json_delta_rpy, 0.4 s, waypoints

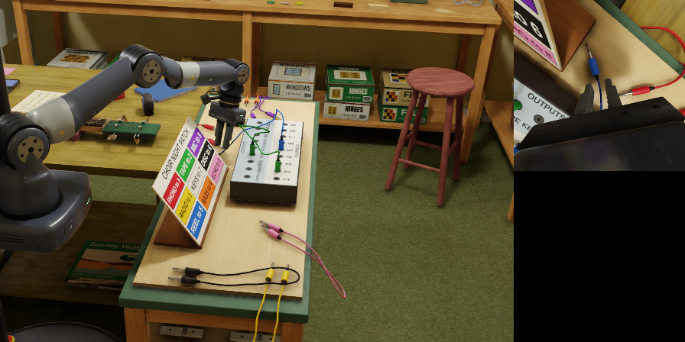R 468 465 58, -14 -22 -97, -82 58 -1, 24. Base. Camera 772 -1329 998, -9 86 -49, 99 12 2

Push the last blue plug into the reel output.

{"arm": {"position": {"x": -13.6, "y": -23.3, "z": -6.6}, "rotation": {"roll": -1.6, "pitch": 1.5, "yaw": 1.3}}}
